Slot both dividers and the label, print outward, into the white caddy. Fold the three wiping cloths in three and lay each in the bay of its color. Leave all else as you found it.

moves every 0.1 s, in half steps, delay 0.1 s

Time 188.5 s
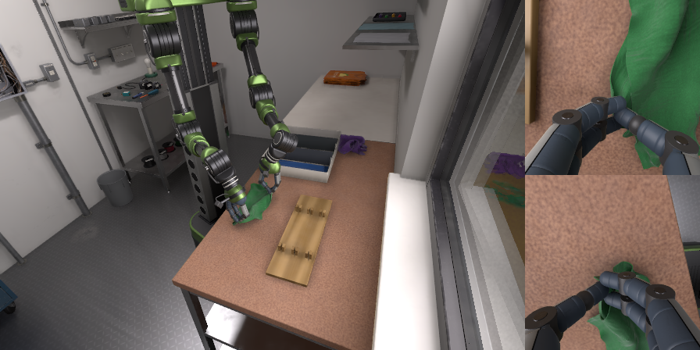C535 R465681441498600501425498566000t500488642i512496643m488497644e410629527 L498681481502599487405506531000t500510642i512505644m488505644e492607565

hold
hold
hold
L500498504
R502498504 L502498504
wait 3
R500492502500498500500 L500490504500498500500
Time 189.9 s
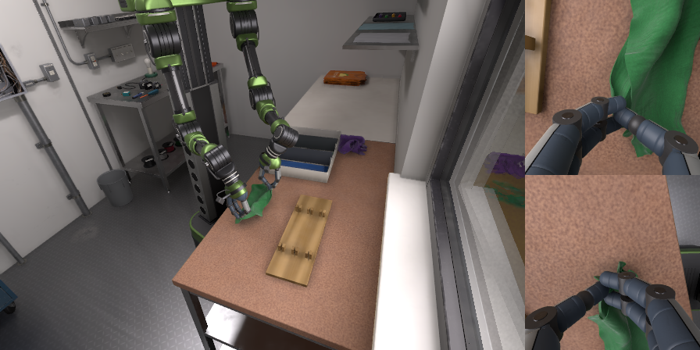C535 R466675441498600501421498561000t500488642i512496643m488497644e411629527 L499675482501599485404505527000t500510642i512505644m488505644e492609567

R531402512498468498500 L504402534484476507500
R539392516498464498500i500483489 L505390540480474507500t500489495i500509495m500509495
R549386521498460498500 L505382548476472508500t500486493i500511494m500511493
R558380522498458500500 L507378552474470508500t500483491i500513492m500514491
R564382526498456500500 L506380556475468510500t500481489i500511491m500512490
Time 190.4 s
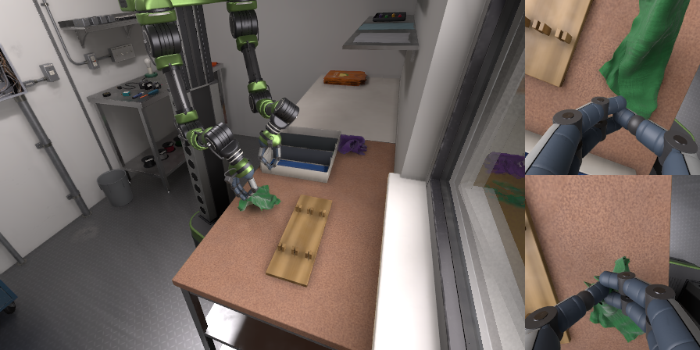C535 R474654444499600498408500539000t500488642i512496643m488497644e414627522 L500652489501596473400503508000t500509642i512506644m488505644e490618580

R570384530498454498500 L506384558479468511500t500479487i500513489m500514489
R576392533498454498500 L506390560483468511500t500479487i500514489m500514489
R581396537498454498500 L506396560487466513500t500485492i500511493m500511493
R587402543498454498500 L504402560491466513500t500492496i500506497m500506496
R589406546498454498500 L504408558495466512500t500498499i500501499m500501499
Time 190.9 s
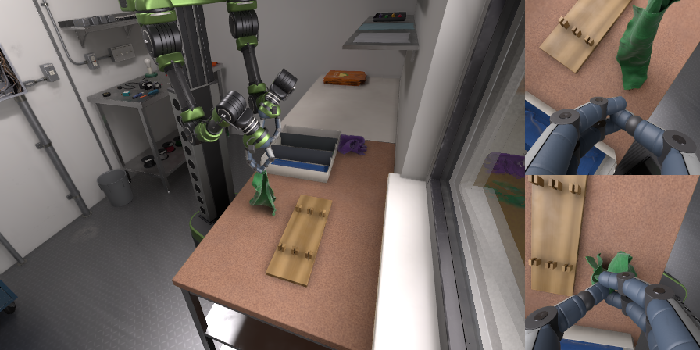C535 R490630450500600496400501506000t500488642i512495643m488498644e426621512 L501628500502591459401495484000t500506640i512505642m488505643e489624592

R594414552498454496500 L504416556499466512500t500507505i500490504m500490504
R596422558498454496500 L505424554499466512500
R598430564498454496500 L505432552497466510500
R601438568498454496500 L505438550497466508500t500500501
R601446574500456496500 L505448546497466508500t500498500m500499500
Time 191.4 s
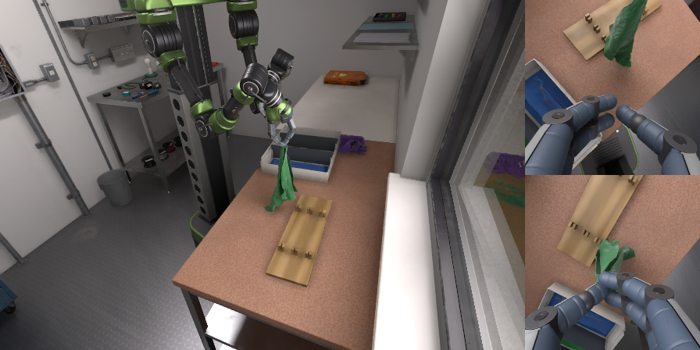C535 R509614460504600495403502475000t500489642i512495643m488498644e441612506 L502612511504591458409486462000t500513645i512496646m488496647e490625596

R601456578500456496500 L507456542499466508500t500497500
R593466574500460498500 L508468536498470506500t500497500
R580474567498464498500 L508476530500474504500t500497500i500501500m500501500
R559482552500474498500 L505484522500480504500t500496500
R538488538500482498500 L503490514500486502500t500501500
